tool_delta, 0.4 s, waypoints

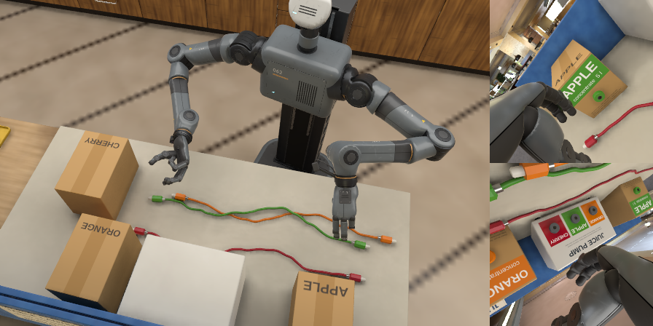R -272 1161 705, -67 -27 -69, 62 30 -73, 60, tips 17 8 124, 27 85 125, 6 85 125, -13 40 67. L 290 1173 523, 19 96 -19, 16 16 97, 60, tips 17 -9 124, 27 -85 125, 6 -85 125, -13 -40 66. Base. Camera 1359, 0 84 54, 100 0 0

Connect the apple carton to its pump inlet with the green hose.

R525511496522533529499i500499500m500500500r500500500 L489514541500478506501i500499500m500500500r500500500 B500500500
